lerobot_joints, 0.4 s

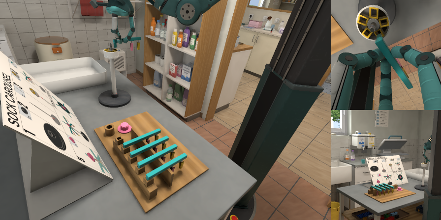R joints 12 41 81 41 -112 112, 581 -48 272, 2 -5 -100, -27 -96 4, 11, tips 0 -12 151, 16 9 153, -10 6 152. Torso joints 838. Base. Camera 378 701 449, -1 -83 -56, -99 -5 9
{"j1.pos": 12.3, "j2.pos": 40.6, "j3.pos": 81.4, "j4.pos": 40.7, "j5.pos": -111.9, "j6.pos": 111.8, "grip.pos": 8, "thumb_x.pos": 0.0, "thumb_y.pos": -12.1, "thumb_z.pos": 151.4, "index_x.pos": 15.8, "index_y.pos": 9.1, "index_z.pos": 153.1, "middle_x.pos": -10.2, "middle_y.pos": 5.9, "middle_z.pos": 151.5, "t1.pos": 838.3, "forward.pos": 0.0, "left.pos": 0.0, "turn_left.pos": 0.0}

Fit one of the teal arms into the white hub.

{"j1.pos": 11.7, "j2.pos": 39.1, "j3.pos": 83.2, "j4.pos": 39.4, "j5.pos": -110.7, "j6.pos": 111.0, "grip.pos": 0, "thumb_x.pos": 0.0, "thumb_y.pos": -8.3, "thumb_z.pos": 149.7, "index_x.pos": 5.5, "index_y.pos": 3.5, "index_z.pos": 148.3, "middle_x.pos": -3.9, "middle_y.pos": 1.9, "middle_z.pos": 148.0, "t1.pos": 838.3, "forward.pos": -0.2, "left.pos": 0.0, "turn_left.pos": 0.0}
